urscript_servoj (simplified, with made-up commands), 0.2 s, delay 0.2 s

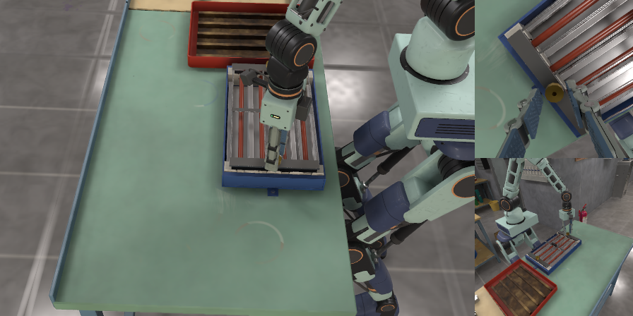R joints -21 25 12 121 -9 34 58, 377 209 79, 0 0 -100, -33 -94 0, 38. Torso joints 329. Base. Camera 476 982 941, -2 -66 -75, -100 -2 4
servoj([-0.3614, 0.4381, 0.2062, 2.1188, -0.1530, 0.5977, 1.0169])
rq_move(185)
set_torso([0.329])
set_base([0.000, 0.000, 0.0000])

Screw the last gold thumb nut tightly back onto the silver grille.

servoj([-0.1303, 0.4740, 0.4707, 2.1165, -0.3455, 0.6266, 0.2134])
